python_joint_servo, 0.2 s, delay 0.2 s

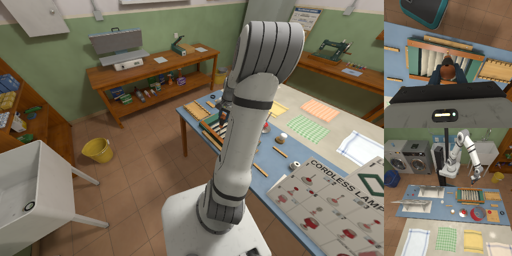R joints 30 18 115 0 47 26, 459 -225 234, 1 0 -100, 83 56 1, 31. Torso joints 603. Base. Camera -1 125 772, 63 -21 -75, -32 -95 0
arm.servo_j([0.516, 0.315, 2.006, 0.006, 0.816, 0.454])
arm.gripper.move(0.031)
torso.move(0.603)
base.move(0.000, 0.000, 0.000)

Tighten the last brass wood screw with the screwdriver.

arm.servo_j([0.515, 0.314, 1.996, -0.003, 0.835, -0.142])
arm.gripper.move(0.001)
